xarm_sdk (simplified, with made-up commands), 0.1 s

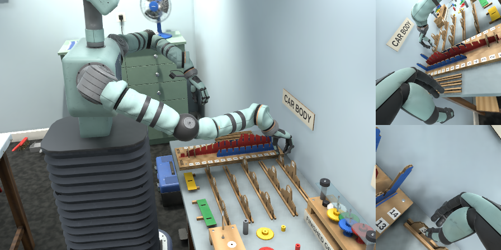R 683 -147 42, 3 0 -100, 100 8 3, 13, tips 13 26 105, 18 52 106, 3 52 105. L 407 193 137, 0 0 -100, -70 71 0, 30, tips 12 -18 105, 18 -60 106, 4 -61 105. Base. Camera 265 -1309 751, 5 90 -43, 100 -8 -5
right.set_servo_cartesian([682.9, -146.8, 42.2, 178.2, 0.1, 94.6])
right.set_gripper_position(140)
right.move_thumb(12.9, 26.5, 104.9)
right.move_index(17.5, 52.5, 105.5)
right.move_middle(3.4, 52.3, 105.0)
left.set_servo_cartesian([407.3, 192.8, 136.9, -180.0, 0.0, -135.3])
left.set_gripper_position(314)
left.move_thumb(12.5, -18.0, 104.8)
left.move_index(17.9, -60.2, 106.0)
left.move_middle(3.6, -60.5, 105.5)
base.move(0.0, 0.0, 0.0)

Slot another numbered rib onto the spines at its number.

right.set_servo_cartesian([683.6, -146.8, 33.4, 178.2, 0.2, 94.7])
right.move_thumb(13.1, 27.0, 104.4)
right.move_index(17.5, 52.1, 105.6)
left.set_servo_cartesian([407.6, 193.0, 136.7, -180.0, 0.0, -135.3])
left.set_gripper_position(316)
left.move_thumb(12.2, -18.1, 104.8)
left.move_index(17.9, -60.3, 106.0)
left.move_middle(3.9, -60.9, 105.4)
base.move(0.0, -0.1, 0.0)
